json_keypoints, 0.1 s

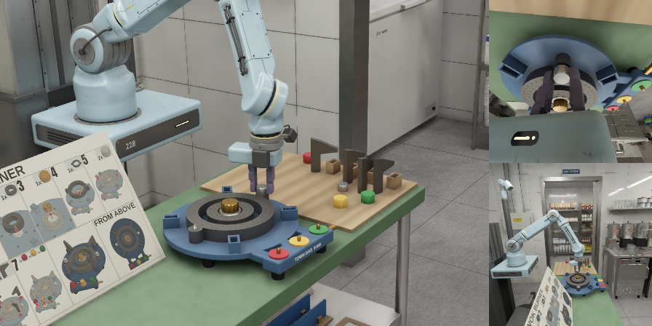R 595 -55 80, 0 0 -100, 96 29 0, 24. Base. Camera 1540 -1277 746, -59 72 -37, 78 62 -4
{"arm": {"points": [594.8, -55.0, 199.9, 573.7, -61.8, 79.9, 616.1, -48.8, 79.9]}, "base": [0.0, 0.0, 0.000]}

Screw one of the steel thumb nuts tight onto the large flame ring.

{"arm": {"points": [595.2, -61.0, 199.9, 585.3, -59.5, 79.9, 605.0, -63.2, 79.9]}, "base": [0.0, 0.1, 0.000]}
